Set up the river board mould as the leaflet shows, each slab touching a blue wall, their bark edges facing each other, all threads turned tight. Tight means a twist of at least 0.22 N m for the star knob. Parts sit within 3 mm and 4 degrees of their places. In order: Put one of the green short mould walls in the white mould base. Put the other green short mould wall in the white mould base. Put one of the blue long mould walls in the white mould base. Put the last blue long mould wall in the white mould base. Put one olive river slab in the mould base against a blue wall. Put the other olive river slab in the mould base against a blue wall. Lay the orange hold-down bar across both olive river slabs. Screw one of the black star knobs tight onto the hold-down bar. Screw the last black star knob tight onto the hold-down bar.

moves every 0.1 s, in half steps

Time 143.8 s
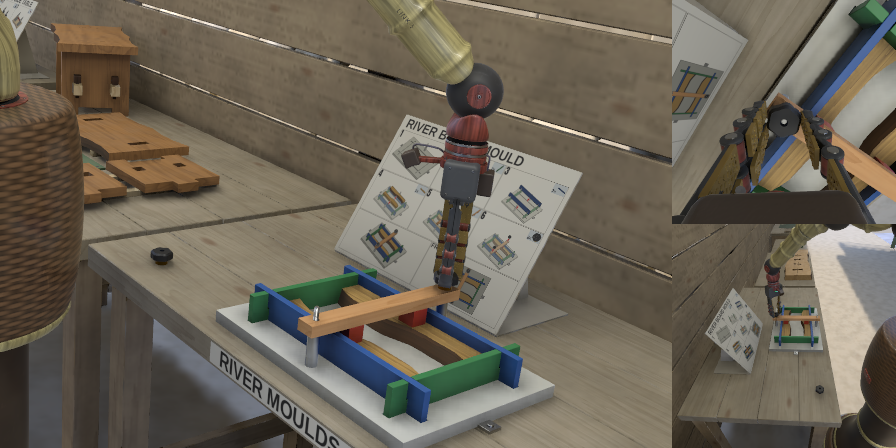C519 R557622579501600500474500403037e471491579

R496494502500538500500
R496494502500536500500
R496494502500542500500
R496494502500568500500
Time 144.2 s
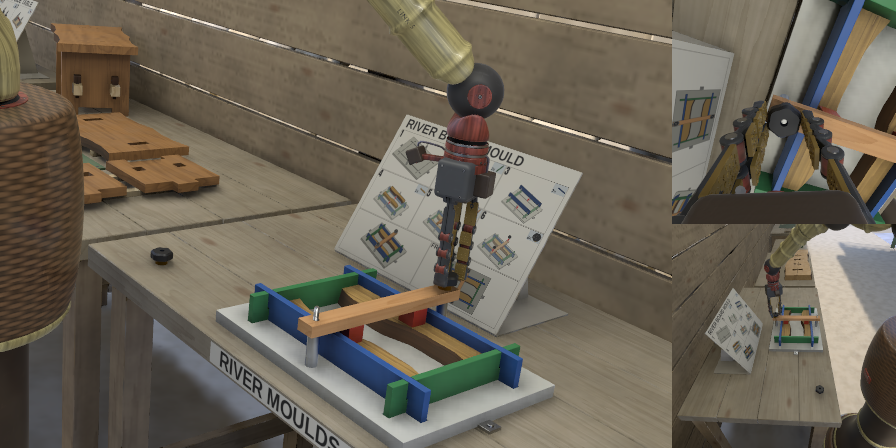C519 R557622579500600499451500413037e471491579

R496494502500596498500
R496494502500610498500
R498494502500608498500
R498494502502582500500
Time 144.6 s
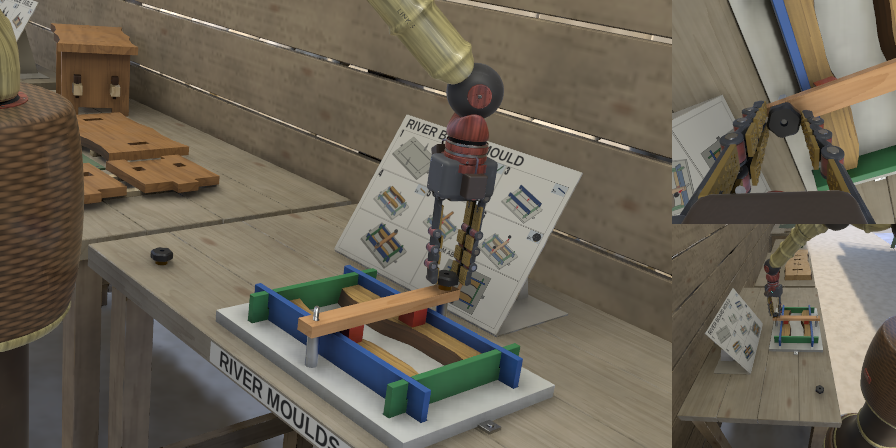C519 R557622579500600499404500473037e471491580

R498494502502554498500
R496496500500480500500
R498496500
hold
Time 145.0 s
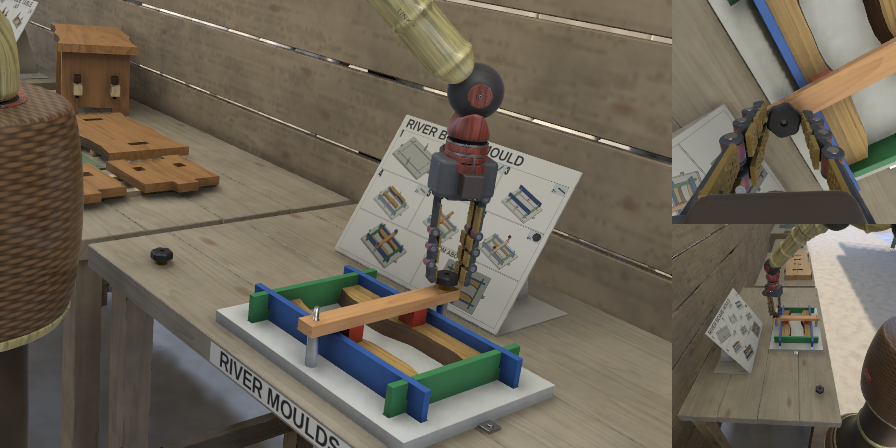C519 R557622579500600499402500479037e472491579

hold
hold
R496496502500498498490
hold
hold
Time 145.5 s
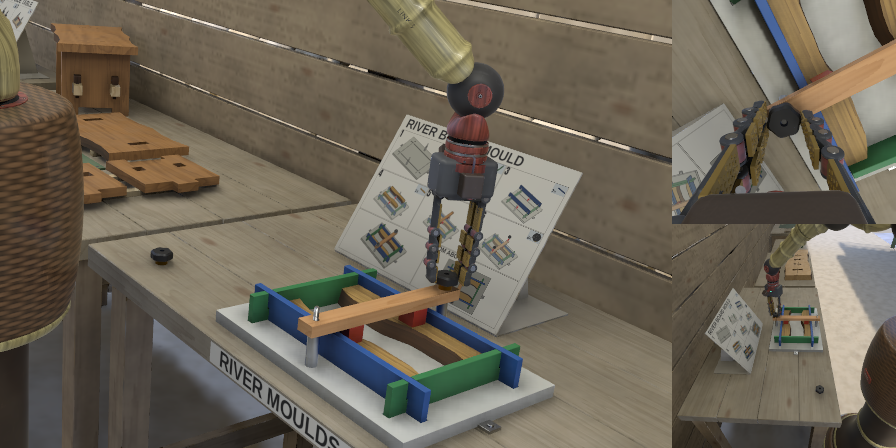C519 R557622579500600499403500477037e471491580

hold
hold
hold
R496496500500504500500
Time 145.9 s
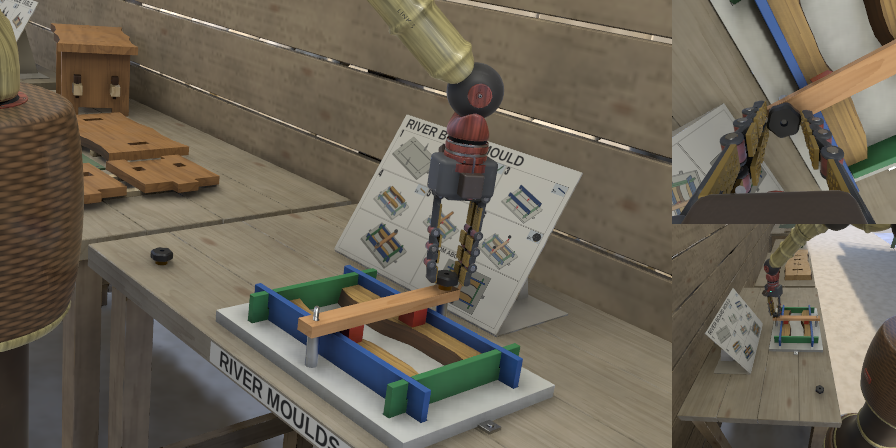C519 R557622579500600499403500477037e471491580

R496496500500516500500
R496496500500522500500
R496496502500516500500
hold
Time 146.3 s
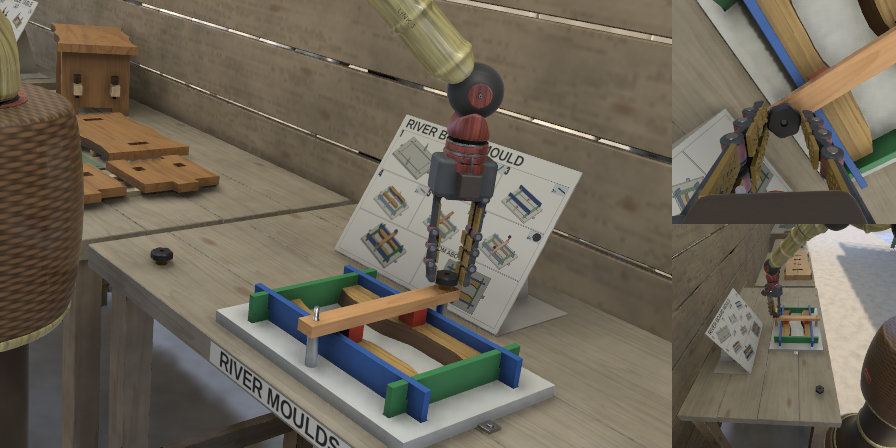C519 R557622579500600498401500486037e471491580

hold
R496496502502504500512
hold
hold
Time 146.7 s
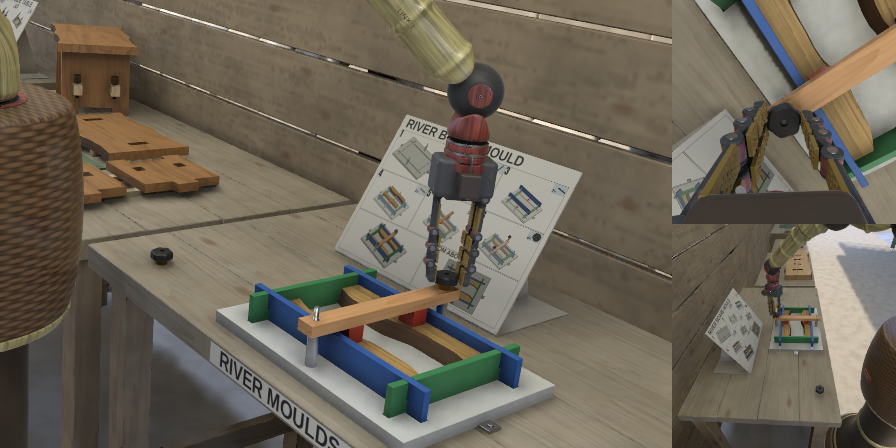C519 R557622579500600499401500487036e471491579

hold
hold
hold
hold
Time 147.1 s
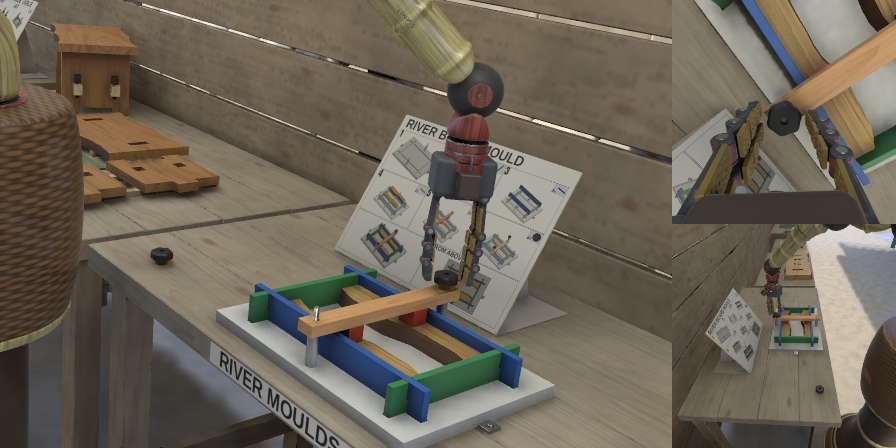C519 R557622580500600499401500488049e471491580

hold
hold
R496484500
R492470501500498500500
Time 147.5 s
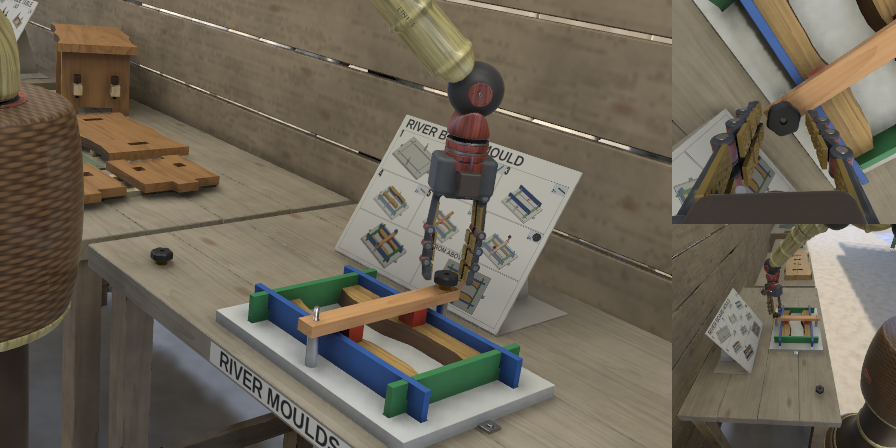C519 R557621579500600499401500488049e471491579

R480454507500492498500
R461450515500486500506
R436462527500478500500
R416484534500470500500
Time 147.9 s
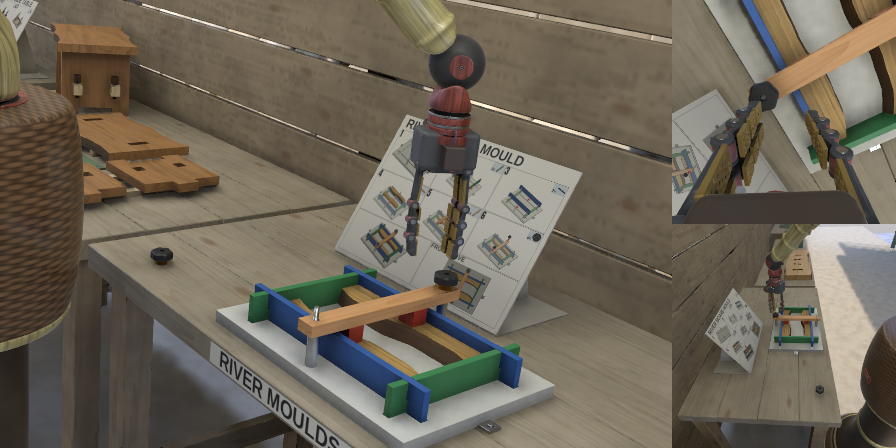C519 R547613583501600499403501476049e466480581

R405502539500466502500
R403510539500464502500
R401514541500464502500
R401514541500464502500
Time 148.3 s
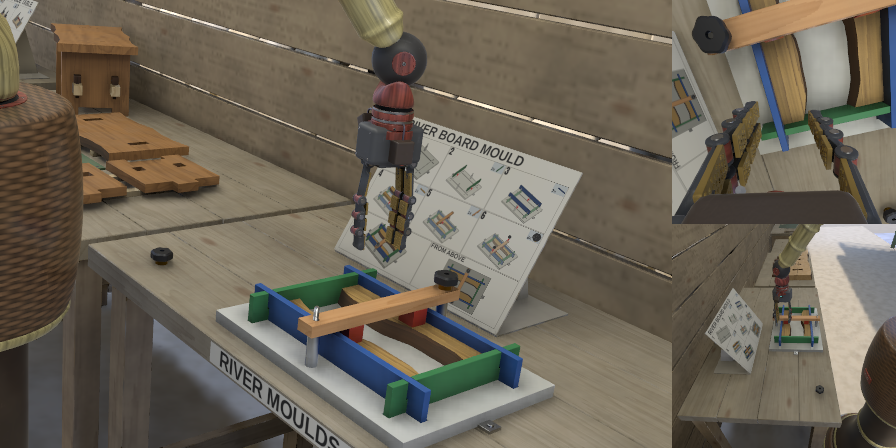C519 R527616592501600499413500451055e457470586

R401512541500464502500
R401512539500464502500
R399512539500464502500
R401512541500464502500
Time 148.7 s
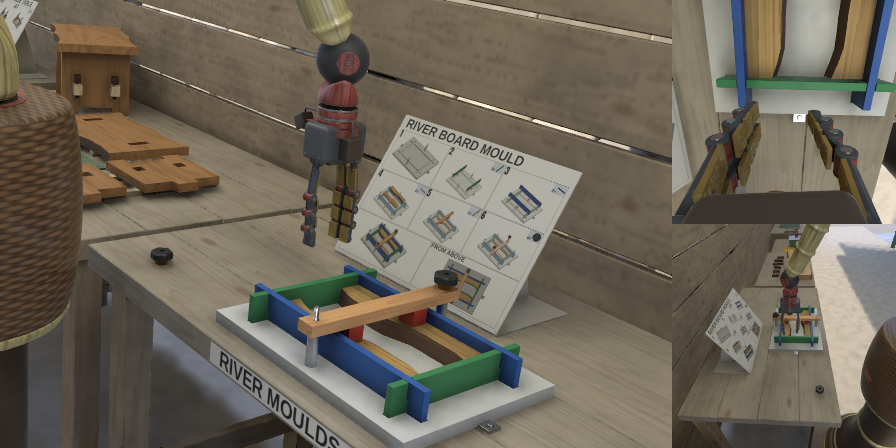C519 R507620601501600499429500430055e449464591

R401512541500464502500
R401514541502464502500
R401514539502464502500
R401512539500464500500
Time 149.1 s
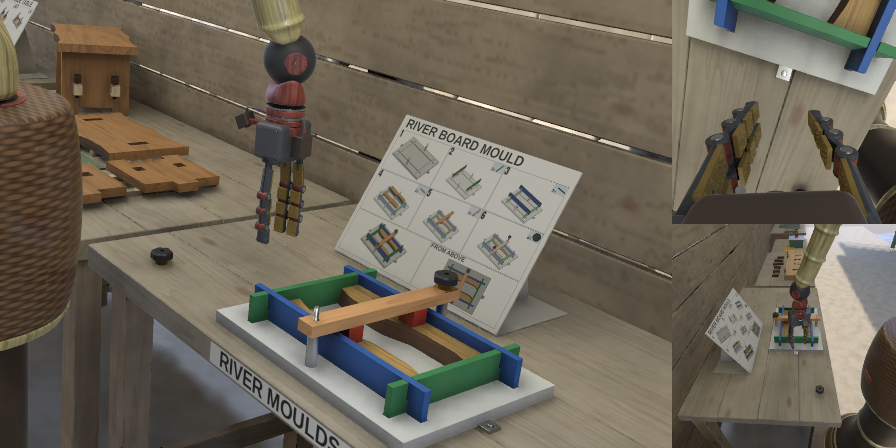C519 R486623610501600499450500413055e442461598

R401512539500464500500
R401514541502464502500
R403514541502464502500
R401514539500464502500
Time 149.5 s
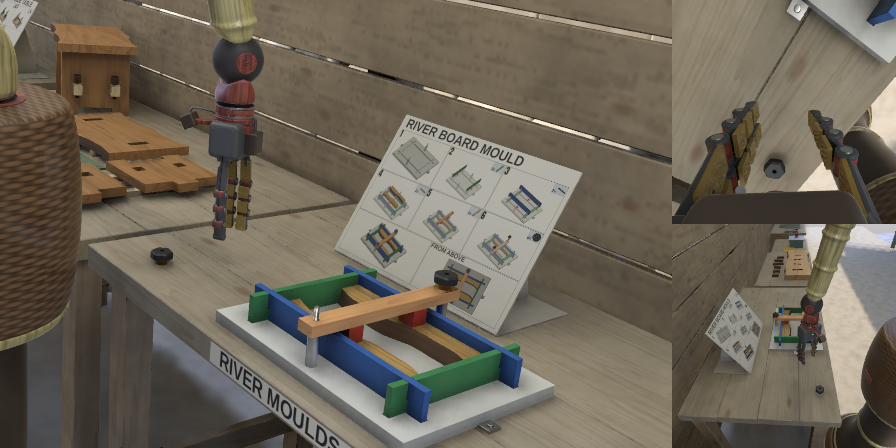C519 R468626618501600499472500404055e435459605

R401512539500464502500
R403514539502464502500
R407514539502464500500
R412512534500468500500
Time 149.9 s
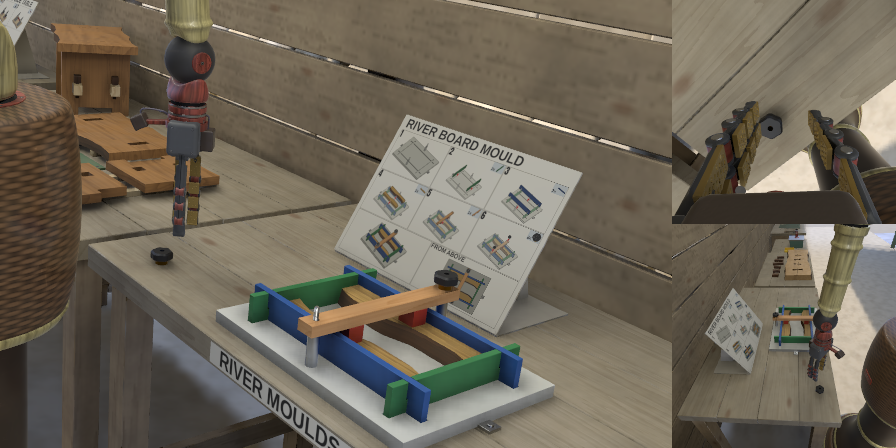C519 R445630628501600499502499400055e427459615

R434508527500476502500
R457504517502484502500
R480502505
hold
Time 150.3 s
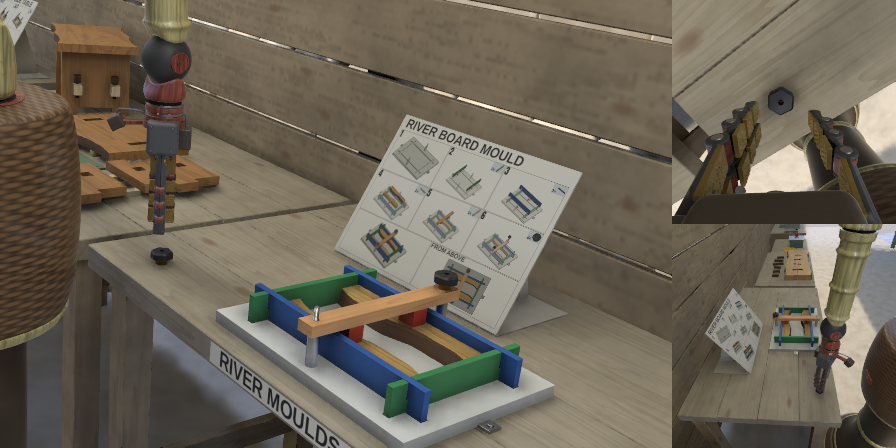C519 R437632632501600500512500401055e423460621

hold
R500496498500500500500
hold
hold
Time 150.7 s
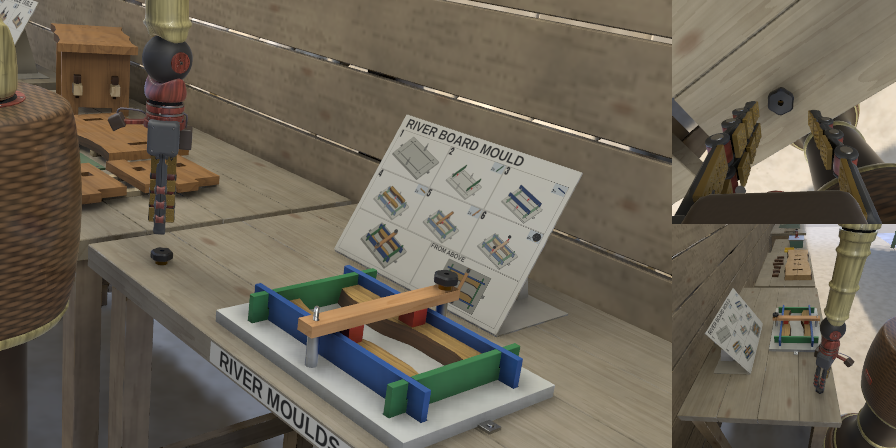C519 R438632632501600500512500401055e423460620

R500510500500504500500
R502524502500510500500
R502538502500512500500
R502546502500512500500
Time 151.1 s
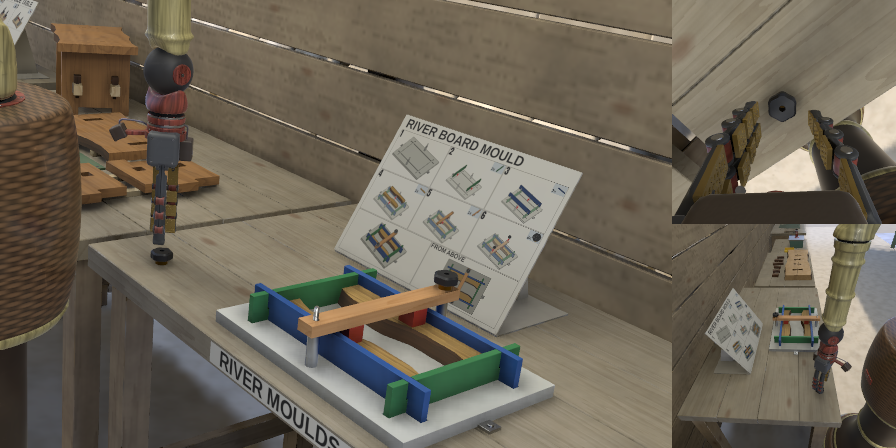C519 R438637632500600500506500400055e425465622

R502546502502508500500
R500540500502504500485
R500528498
R500516498
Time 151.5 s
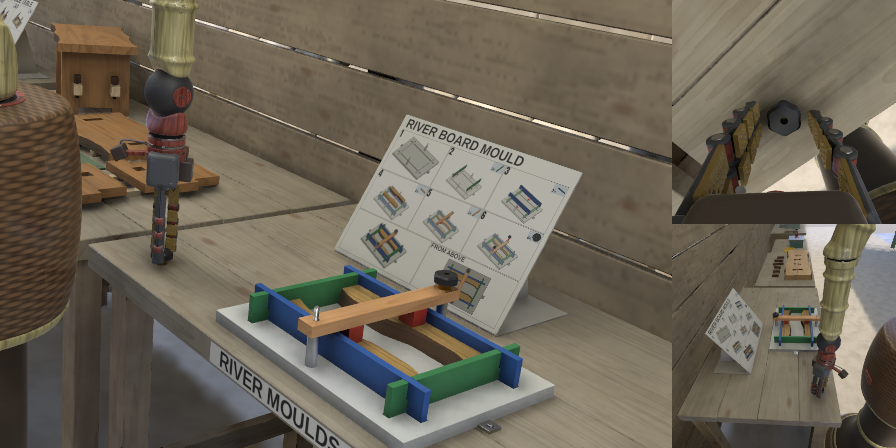C519 R438646633500600500502500400051e430473626

R500506498
R498500496
Re457510465
R498498498500500500486
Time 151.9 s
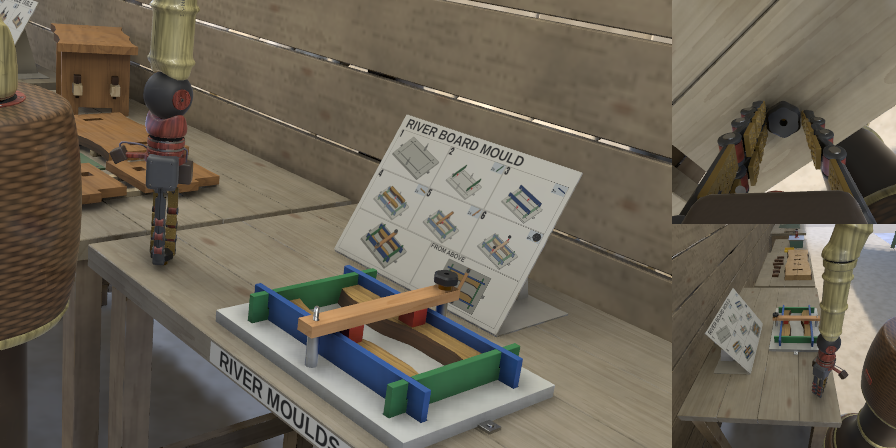C519 R438647633500600500502500400039e431474627

R500498498
Re455510465
Re455510465
Re455510465
